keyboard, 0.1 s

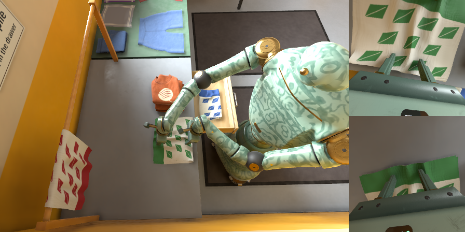R -98 1075 351, -24 97 -1, 0 1 100, 60. L 61 1076 354, -31 95 -1, -1 1 100, 60. Base. Camera 1896, -1 91 41, 100 1 0

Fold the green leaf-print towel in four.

R> a1 f2 L> a1 f2
